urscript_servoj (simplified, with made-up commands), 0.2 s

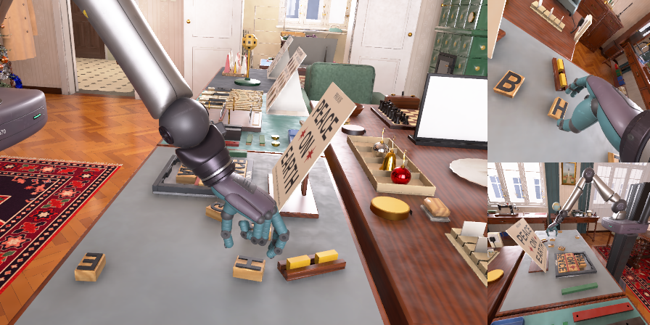R joints 24 53 11 95 30 -4 -41, 627 -127 59, 0 1 -100, 99 -16 0, 59, tips 14 10 124, 24 84 125, 6 84 125, -10 40 66, -21 39 60. Torso joints 728. Base. Camera 624 -710 434, -3 93 -36, 100 5 5
servoj([0.4154, 0.9172, 0.1926, 1.6530, 0.5184, -0.0638, -0.7140])
rq_move(98)
set_thumb([0.014, 0.010, 0.124])
set_index([0.024, 0.084, 0.125])
set_middle([0.006, 0.084, 0.125])
set_ring([-0.010, 0.040, 0.066])
set_little([-0.021, 0.039, 0.060])
set_torso([0.728])
set_base([0.000, 0.000, 0.0000])

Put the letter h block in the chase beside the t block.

servoj([0.4236, 0.9392, 0.2008, 1.6414, 0.5090, -0.0736, -0.7175])
rq_move(97)
set_thumb([0.015, 0.010, 0.124])
